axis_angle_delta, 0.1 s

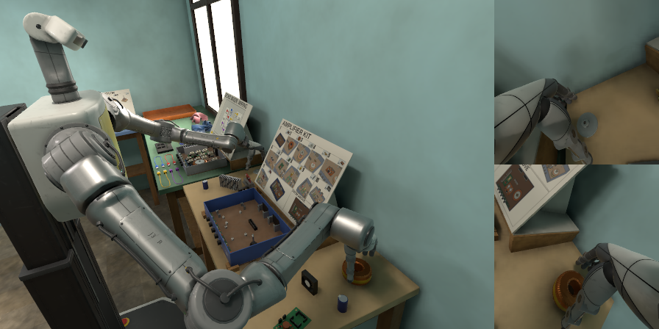R 682 -390 47, 0 0 -100, 87 50 0, 103, tips 9 -8 134, 25 111 135, 7 110 136, -12 111 131. L 708 344 42, 0 0 -100, -97 -26 0, 104, tips 9 10 133, 25 -112 135, 6 -113 135, -11 -113 131. Base. Camera 214 -849 684, 31 84 -44, 92 -38 -8

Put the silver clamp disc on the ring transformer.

right position: 0.1 0.0 -2.3; rotation: 0.05 -0.04 -1.00 0.5; gripper: 10.2; thumb: 0.0 0.0 0.0; index: 0.0 0.0 0.0; middle: 0.0 0.1 0.0; ring: 0.0 0.0 0.0
left position: 0.0 0.0 0.0; thumb: 0.0 0.0 0.0
base: 0.0 0.0 0.0
